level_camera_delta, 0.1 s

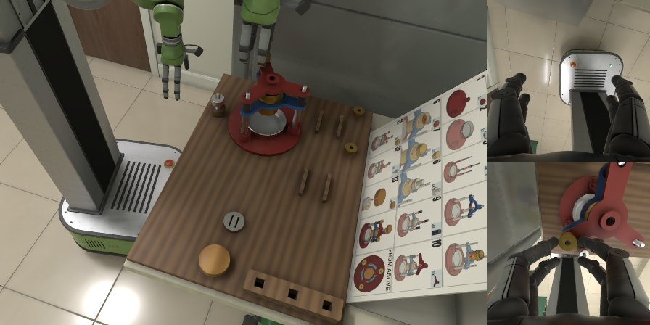R 56 495 644, 0 100 0, -23 0 -97, 29, tips 18 -22 147, 18 23 147, -18 23 147, -18 -23 147. L -171 831 918, 0 100 0, -11 0 -99, 126, tips 18 74 147, 18 -74 147, -18 -74 147, -18 74 147. Base. Camera 1526, 5 81 58, 100 -6 0

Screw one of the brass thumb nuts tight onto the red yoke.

R500499501500501500481t500507498i500490497m500490497r500510497 L500500500500500500500 B500500500
